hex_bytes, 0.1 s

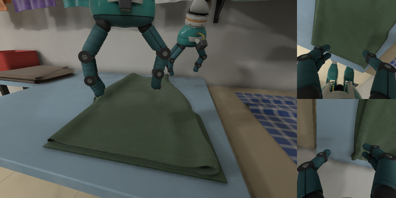R 128 94 503, -5 93 36, -98 3 -20, 80, tips 0 -49 145, 12 48 146, -12 48 147. L -35 67 230, 0 100 0, 98 0 21, 80, tips 0 49 145, 12 -48 147, -12 -48 147. Base. Head -8 23. Camera 946, 0 39 92, 100 0 0

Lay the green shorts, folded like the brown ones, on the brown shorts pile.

83983C7CF7A882A7615DA8008008008008008008008008008377D18027FF7FB7415D2800800800800800800800800800800800800800800
